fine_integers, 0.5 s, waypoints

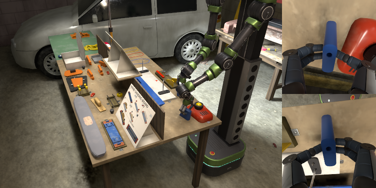R 371 -155 33, 0 0 -100, 0 100 0, 22, tips 0 -20 128, 12 19 130, -12 19 130. L 503 141 33, 0 0 -100, -97 -23 0, 22, tips 0 20 128, 12 -19 130, -12 -19 130. Base. Camera 1398 1345 1154, -33 -77 -54, -92 40 -1
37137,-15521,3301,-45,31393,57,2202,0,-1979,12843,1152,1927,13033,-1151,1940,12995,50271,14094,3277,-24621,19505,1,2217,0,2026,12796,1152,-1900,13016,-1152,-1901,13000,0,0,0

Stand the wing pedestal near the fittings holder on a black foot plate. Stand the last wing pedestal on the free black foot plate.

37118,-15525,6266,-45,31429,-63,726,0,-1105,12400,1151,1288,12727,-1151,1238,12718,50256,14130,6278,-24696,19393,-36,737,0,1256,12388,1151,-1205,12727,-1151,-1116,12732,-9,24,1
